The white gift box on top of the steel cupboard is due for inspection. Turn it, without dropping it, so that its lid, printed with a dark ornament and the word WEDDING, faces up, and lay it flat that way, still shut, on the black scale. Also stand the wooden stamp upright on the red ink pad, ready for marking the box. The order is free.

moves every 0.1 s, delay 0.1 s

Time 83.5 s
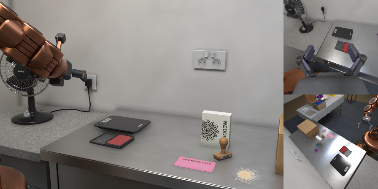C513 R441543498505538592600502494096e392482440

hold
R509503499499501500500
R523507498498503501500
R537511497497505502500
R547514497495508502500
R551516497493510503500
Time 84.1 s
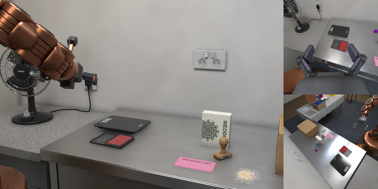C513 R453546497509541591599504489096e399483438

R553516496493511503500
R554515496493511503500
R554517496493512503500e533504512
R554517497493512502500e531505515
R554517496493512502500
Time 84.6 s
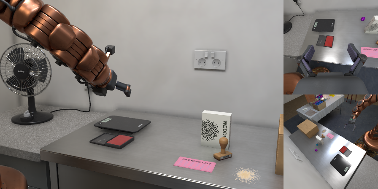C513 R480554496521553582596508471096e419484441

R554518496492512502500
R553517496493512502500
R553517496493512502500
R553517496493511502500
R554517497493511502500
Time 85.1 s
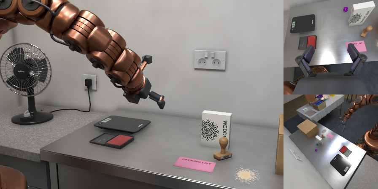C513 R509564494531564570588508453096e438489449

R554518496493512502500
R553518496493512502500
R553518497493512502500
R553520497493512502500
R552520497494511502500
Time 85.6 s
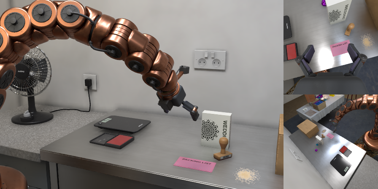C513 R536574493539575554578505437096e457498458

R551520498494511501500
R549521500494511501500
R542519502495509501500
R534519503497506500500
R522514502499504499500
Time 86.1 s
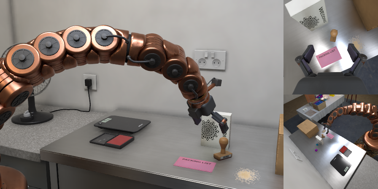C513 R560585494542582539566501425096e476514461

hold
R502501499
hold
hold
R506509504500500500460
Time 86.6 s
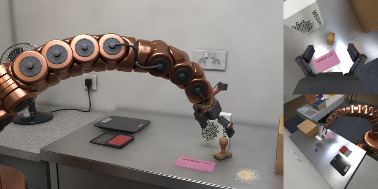C513 R564587495544582537564500423096e480519460

R511519510
R515527513
R515526514
R514524512
R510518509500500499460
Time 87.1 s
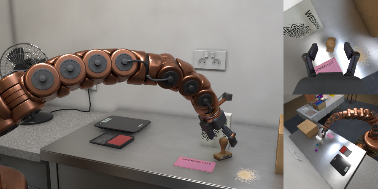C513 R571598500543582537564501423074e487529461

R506510505500500499460
R502503503500500499466
hold
hold
R501499500
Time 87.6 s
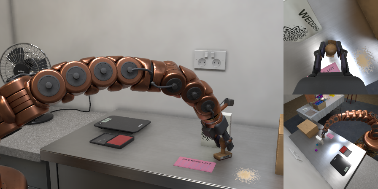C513 R573602502544582537564500423030e490534462

R501499500500500500494
hold
hold
R495491502
R488482504
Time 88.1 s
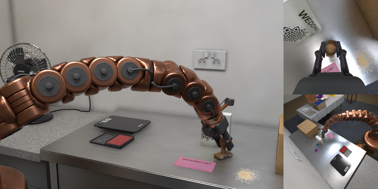C513 R573602502544582537564500423029e490534462

R475476510500497500500
R462480515500493501500
R454483517499491501500
R451487518499491501500
R449490520500490501500
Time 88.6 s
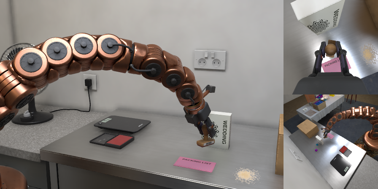C513 R556591508541581541571500430029e477520469

R447492522500490501500e461481527
R446494522499490501500
R446496522499489502500
R445497522500489502500
R446498522500489502500
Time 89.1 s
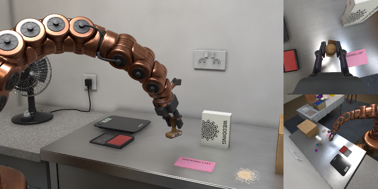C513 R531588517535581547581499442029e456509482

R445499522499489501500
R446502522499489501500e463494519
R444502522499489502500e464496519
R446504522500489502500
R449505521500490501500
